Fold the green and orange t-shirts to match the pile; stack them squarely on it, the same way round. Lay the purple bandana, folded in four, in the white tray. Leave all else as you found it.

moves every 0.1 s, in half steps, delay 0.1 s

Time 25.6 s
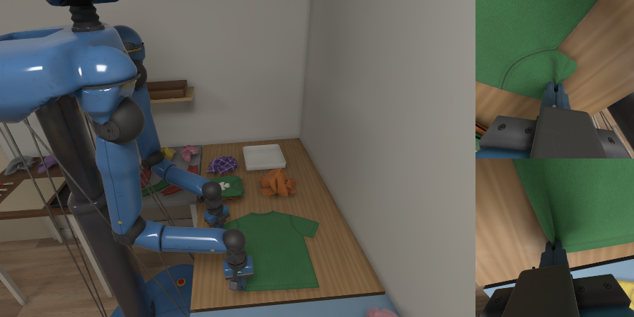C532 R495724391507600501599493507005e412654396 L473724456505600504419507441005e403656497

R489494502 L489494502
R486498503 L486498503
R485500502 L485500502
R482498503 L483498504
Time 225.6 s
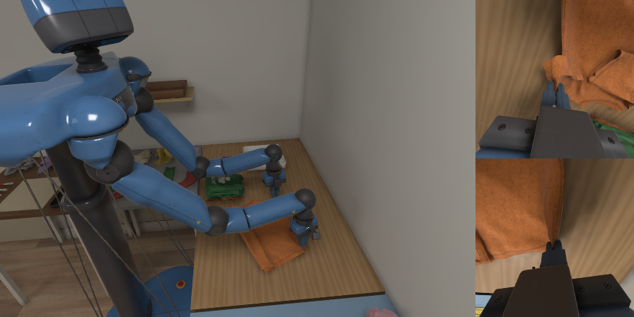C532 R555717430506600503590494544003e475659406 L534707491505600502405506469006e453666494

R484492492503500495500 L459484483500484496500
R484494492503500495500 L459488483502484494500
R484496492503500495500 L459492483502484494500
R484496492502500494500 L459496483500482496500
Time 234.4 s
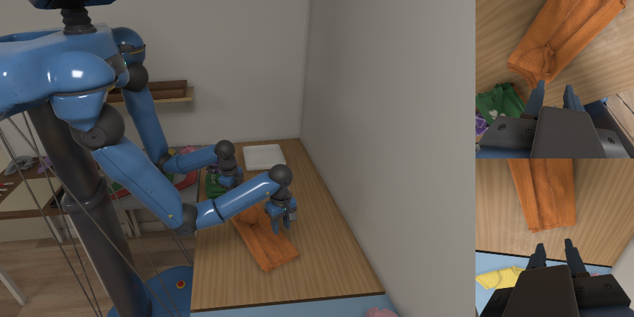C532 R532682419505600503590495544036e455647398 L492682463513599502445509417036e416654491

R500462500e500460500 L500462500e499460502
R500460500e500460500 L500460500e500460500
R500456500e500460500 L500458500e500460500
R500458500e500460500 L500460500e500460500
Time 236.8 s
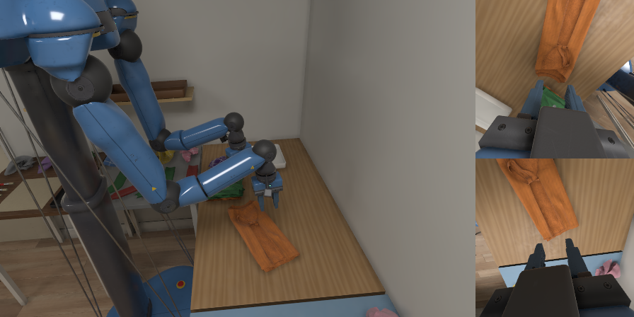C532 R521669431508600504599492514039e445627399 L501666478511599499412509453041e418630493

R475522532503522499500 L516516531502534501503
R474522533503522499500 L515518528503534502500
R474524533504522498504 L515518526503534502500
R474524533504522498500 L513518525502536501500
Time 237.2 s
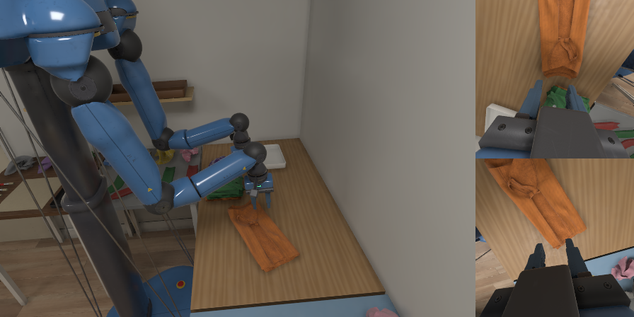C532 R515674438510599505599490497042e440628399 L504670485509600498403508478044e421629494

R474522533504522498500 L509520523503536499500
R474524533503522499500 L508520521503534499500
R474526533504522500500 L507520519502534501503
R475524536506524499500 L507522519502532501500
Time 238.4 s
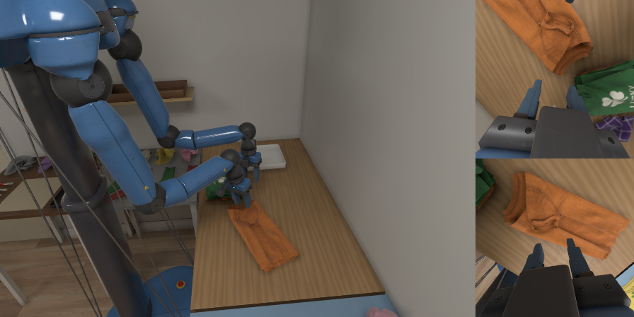C532 R498692462518598507582489444043e432629401 L509687497505600495413507548047e426628497

R475528539506524499500 L504534512500530500503
R477528540506524499500 L502534511501528498500
R476528542507524497500 L501536510501528498500
R476528542507524497500 L502538508500528500500
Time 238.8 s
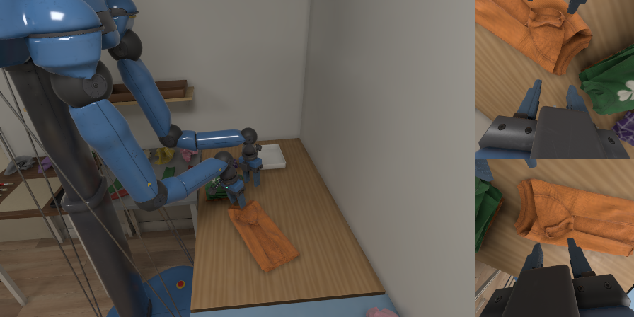C532 R493699472521597508568491428046e432629405 L510696499504600493428508569049e428628498

R474530541506526499500 L503538507500528500500
R476530542506526499500 L503538507498528499500
R476530542506524499500 L501540506498528499500
R475530543506524499500 L500540504501528498500
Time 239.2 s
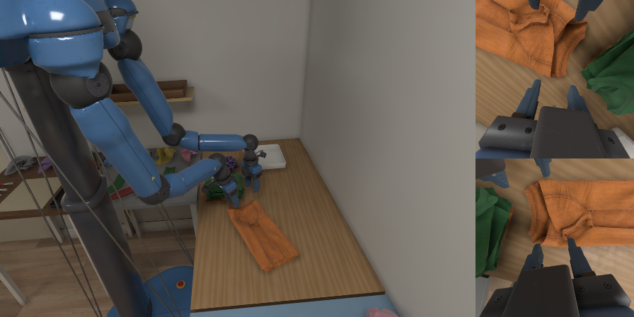C532 R488705480524597507555493417046e432628410 L510703501503600492442509581050e430627498

R477528540504522498500 L499538502501528498500
R485516524503514499500 L499522502500516500500
hold
L500498500500500500500
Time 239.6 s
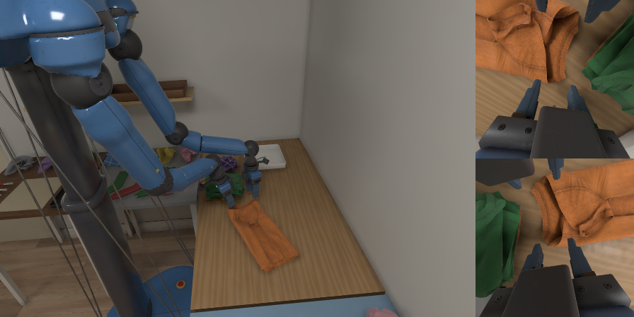C532 R484710487525597506543494410046e434625417 L510710501502600491456509589050e433626499

hold
R500500500
hold
R499506502 L501508498500500500503
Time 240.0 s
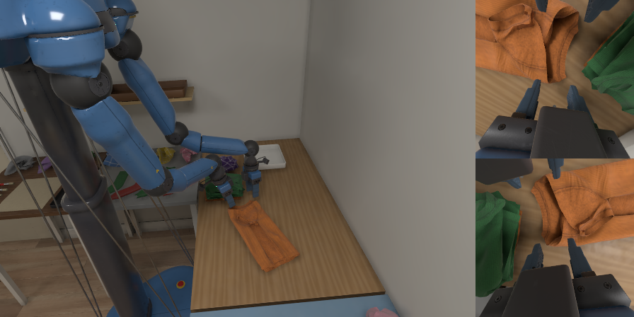C532 R484710487525597506543495410046e434625417 L510710501502600492456508589050e433626499

R499518502 L501520498
R500526500499500502500 L502526497500500500504
R500528500498500503500 L502528497
R502526501498500503503 L499528497
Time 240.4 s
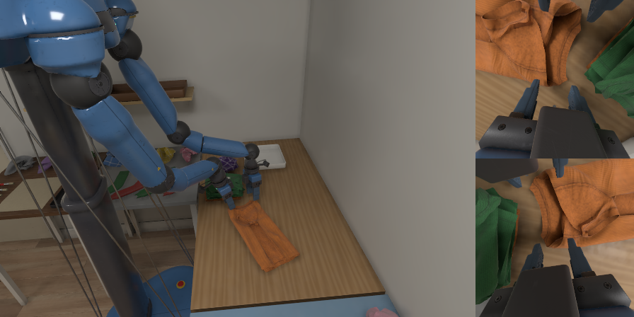C532 R484714487524597506543494410046e435624419 L510714501502600492456508589054e435625499

R500524500 L500524500502500501500
R499520502501500503500 L500520500
R498520499 L498520499501500498503
R500518500500500500500 L498520499
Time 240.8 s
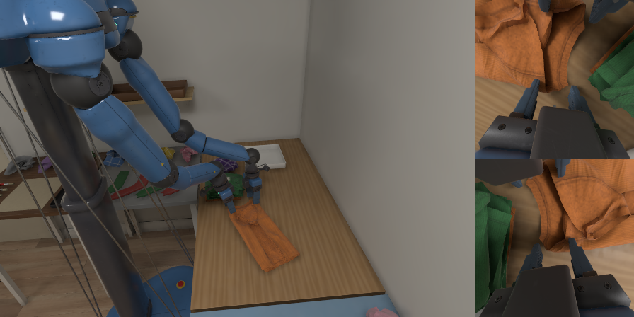C532 R484720487522597505543495410049e437622423 L510720501501600492456508589057e439624499

R498518499 L500518500
R500516500 L502516501
R500514500 L500514500
R500510500 L500510500
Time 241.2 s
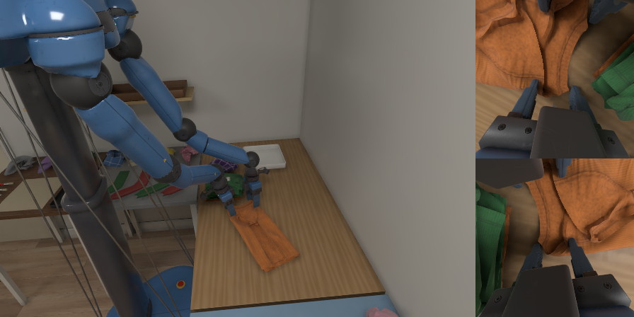C532 R484724487522597505543495410049e440620427 L510724501502600492456508589057e443622499

hold
hold
R498502499500500500494 L498502499500500500494
hold
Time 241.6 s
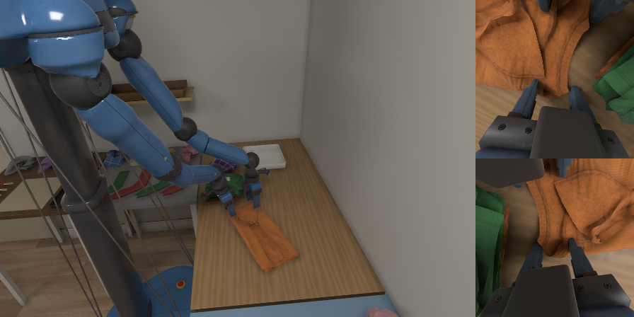C532 R484724487523597505543494410049e440620428 L510725501502600492456508589057e443622499

L500502500
hold
hold
R500502500
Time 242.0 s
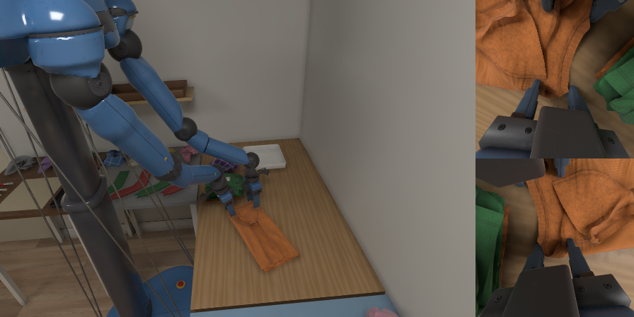C532 R484724487523597505543494410043e440620428 L511725500503600492456508589051e443622499

R500502500502500501495 L499502502501500503493
L500502500
R501504498500500500496 L499504497500500500495
R502504497 L500502496
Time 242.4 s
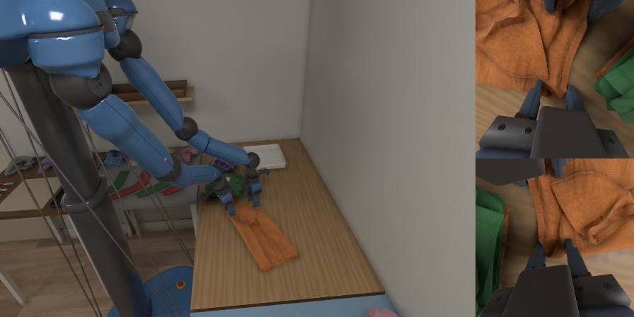C532 R484724487523597505543494410035e440620427 L511725500502600492456508589039e444621499

R500502496502500501496 L499504497502500501495
L499504497
R502504497500500500495 L500504496502500501494
R503504495 L500504496
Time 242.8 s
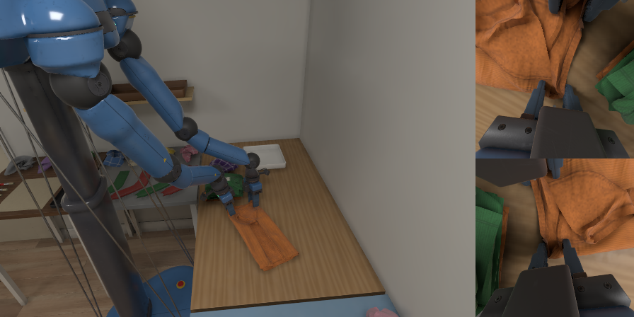C532 R484724486523597505544494410026e440620427 L511725499502600492456508589029e444621499

R502504494500500500496 L501504498499500502495
R502504494 L502504497
R502504494501500503495 L500504496502500501494
R502504494
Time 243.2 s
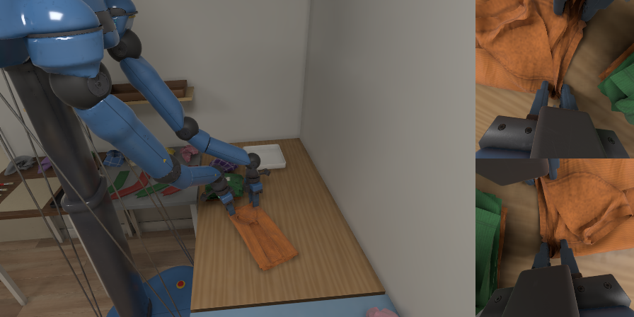C532 R484724486523597505544494410018e440621426 L512724499502600492456508589019e445621499

R502504494500500500496 L499506497500500500495
R502504494 L500506496
R502504494500500500493 L500506496500500500493
R502504494500500500493 L500506496501500503493
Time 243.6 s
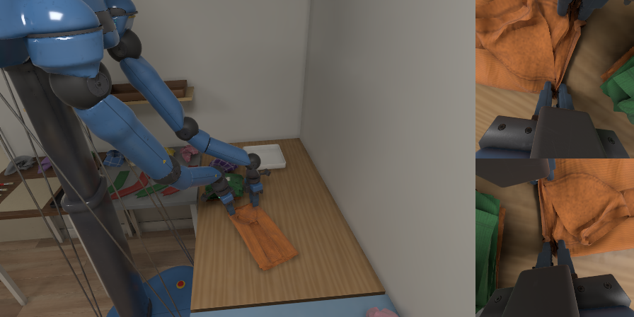C532 R485724485523597505544495410006e439621425 L512724498503600492456508589006e445621498

R502506494 L500506496501500503500
R503506492 L500506496
R503504492 L502506494
R503504492499500502490
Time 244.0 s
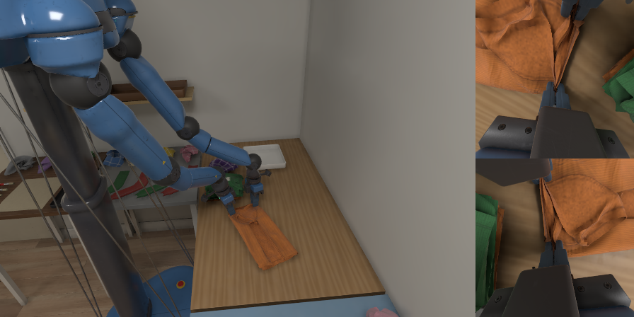C532 R485724485523597506544495410006e439621424 L512724497502600492456508589006e446620498

hold
hold
hold
R499492494 L499492497
R500478493 L502478494
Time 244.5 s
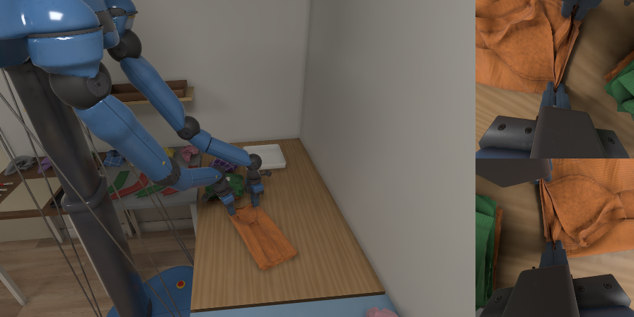C532 R485724484523597506544495410005e439622424 L512724497502600492456507590006e446620498

R503468492498500499500 L503468492
R504464490 L503462492501500498500
R502462489 L501460491
R504460490501502498500 L504458490
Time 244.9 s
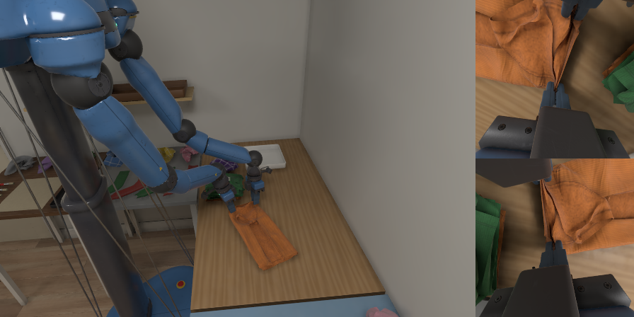C532 R486717482523597505544494410004e435625417 L513717495502600493456507590006e439624497

R506458490 L505456492
R507458488498500499500 L506456490
R507454485499496497500 L506454487500496500500
R508452484502494497500 L507450485500494500500
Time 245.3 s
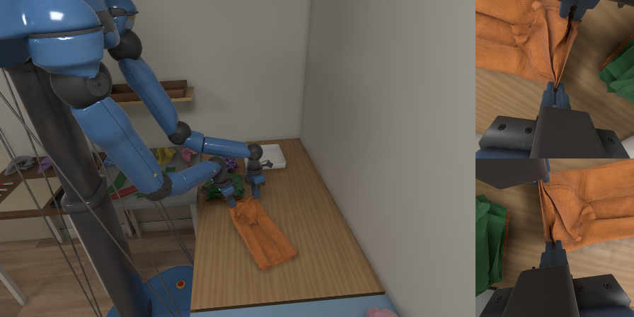C532 R487708480524597505543494410004e433627412 L514709493502600493456507590006e437625496

R510448480502494497500 L509446482500494500500
R512444477500492496500 L510444480500492500500
R513442475500492496500 L511442479498492499500
R514442474500494496500 L511442479497492501500
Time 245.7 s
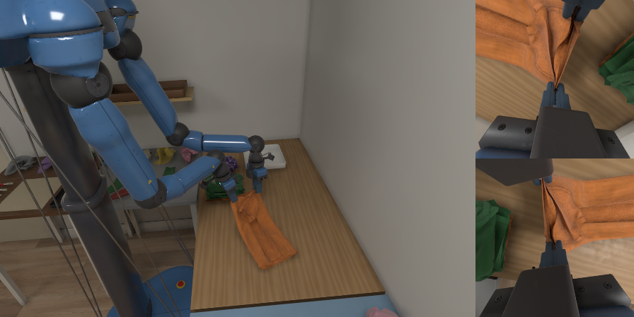C532 R490695475527596508549494413004e429629404 L516695489503600493451508587006e435625495

R517440473502494497500 L512440481499494502500
R516440475502492497500 L512438484500494500500
R517440477500492496500 L512438489498492499500
R517438480500492496500 L513438491498492499500
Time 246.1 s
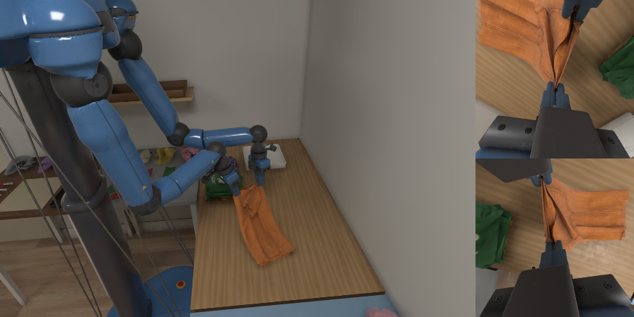C532 R493683470528595511552494415004e428630400 L518683485504600492447508584006e436625494

R518436483497490493500 L512438496497490498500
R520438484493488493500 L510438499494486494500
R521436485491486492500 L511436502494484491500
R524432484491486492500 L513432501494484491500
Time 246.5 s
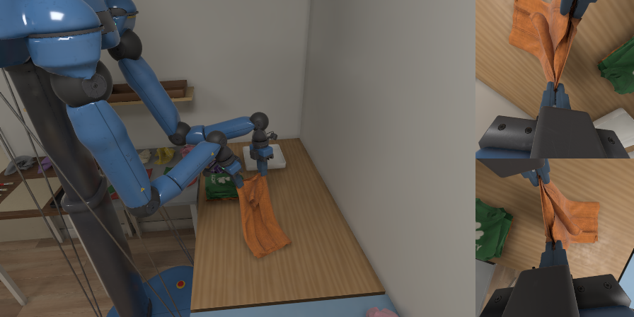C532 R498667465532594511560489420004e428630400 L521667484508599490439513578006e438624494

R524432484491486492500 L513430501493484493500
R525432487491486492500 L512432500494482494500
R525434490491486492500 L512436500495482492500
R524438489491486492500 L512438500494484491500
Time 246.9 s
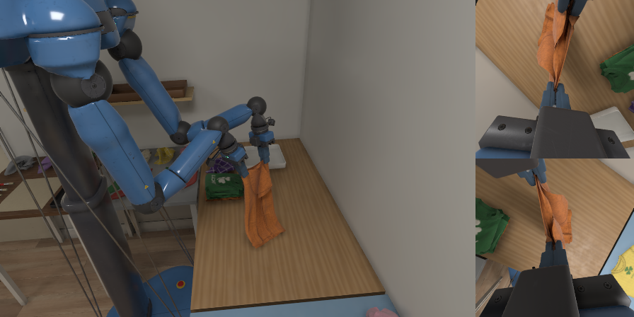C532 R503654463537593510566481427004e431629402 L524654484515598487431520570006e440623495

R523444493491486492500 L511444502494484491500
R521450497491486492500 L511450502493484493500
R520454498490488494500 L509454501491486492500
R520456498488490493500 L508456503491488492500
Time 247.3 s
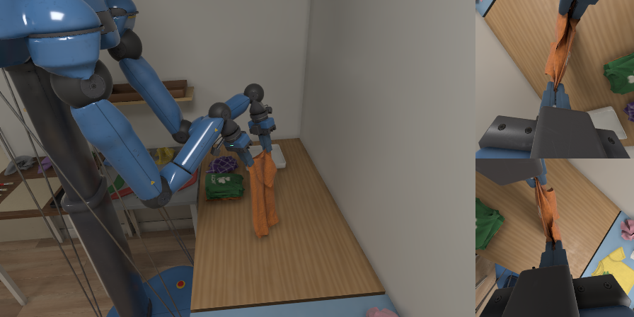C532 R508641461541591508572473436004e436628407 L526641485523596484425528560006e442622495

R519458500486490491500 L508458503491490492500
R517460499486490491500 L508460503489490491500
R517460499485490493500 L507462504489488491500
R517460499485492493500 L506462506488488493500
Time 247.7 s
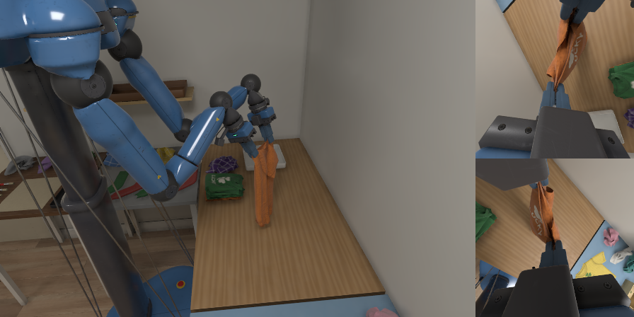C532 R513631461547588502575462446004e441625413 L528631485532592479422538549006e444622497

R517464499486492491500 L506464506488490493500
R516466501486490491500 L506466506489490491500
R516468501485490493500 L506468506489488491500
R516470501485492493500 L505470508489488491500
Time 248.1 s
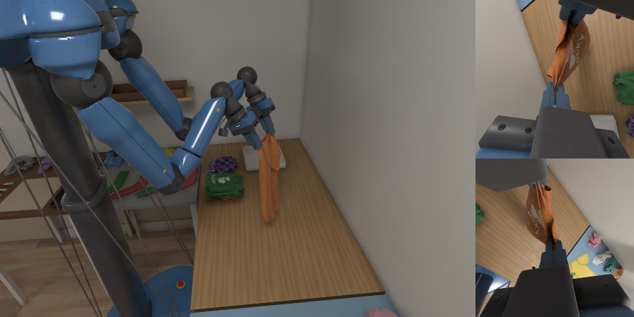C532 R516623461552586496576452456004e445622418 L530623487540588474421547539006e444621498

R516472501488492493500 L505472508489488491500
R514476500488490493500 L504474509488490493500
R514478500486490491500 L504478509490490494500
R513482501485492493500 L502482508491490492500
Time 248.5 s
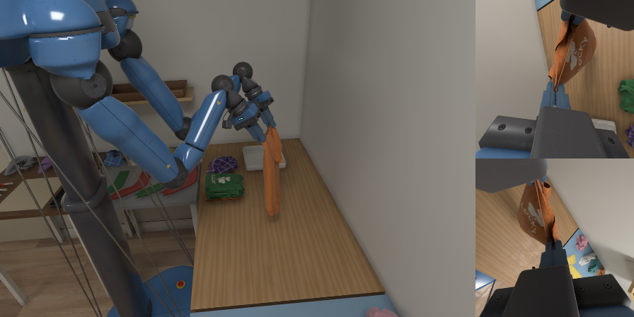C532 R520617461557582492576444466004e447621421 L531617489547583471421555528006e443622500

R507490500 L501490506494492494500
hold
hold
hold
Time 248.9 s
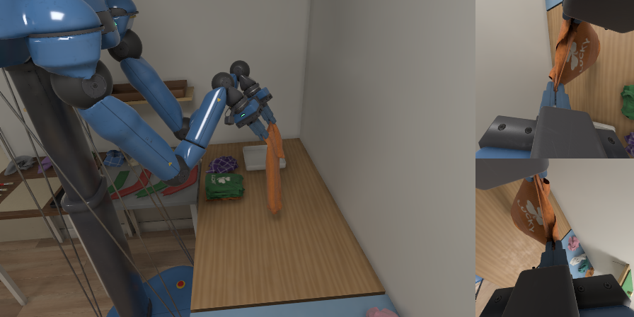C532 R521615461559580490576441471004e447620422 L531615490551580470422558522006e442622500

hold
hold
hold
hold
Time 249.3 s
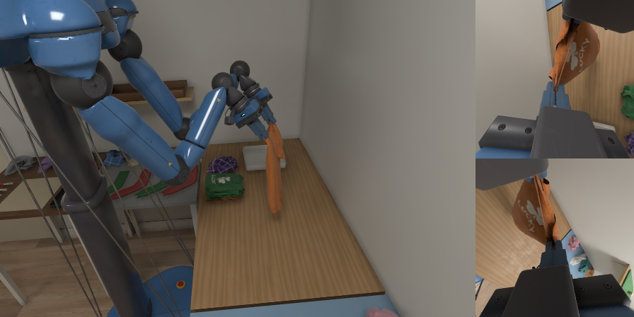C532 R521615461559580490576441471004e447620422 L531615489551580470422558522006e442622500

hold
hold
hold
hold
hold
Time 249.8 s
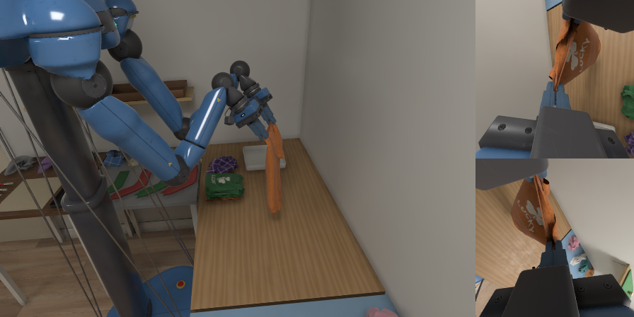C532 R521615461559580490576441471004e447620422 L531615489551580470422558522006e442622500

hold
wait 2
B500500505
B500500517
B500500533
